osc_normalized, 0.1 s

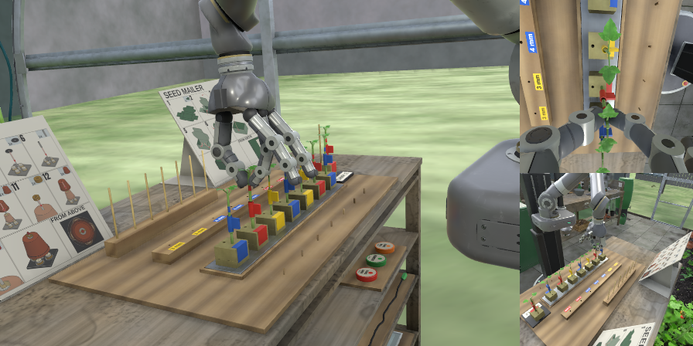R 537 50 152, -9 7 -99, -98 -16 8, 1, tips 0 -13 176, 30 106 171, 0 11 179, -30 105 171. Camera -17 679 381, 62 -74 -26, -78 -62 -8

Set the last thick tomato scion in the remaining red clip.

[0.002, 0.000, -0.010, 0.000, 0.000, 0.000, 1.00, 0.000, 0.000, 0.000, 0.000, 0.000, 0.000, 0.000, 0.000, 0.000, 0.000, 0.000, 0.000]
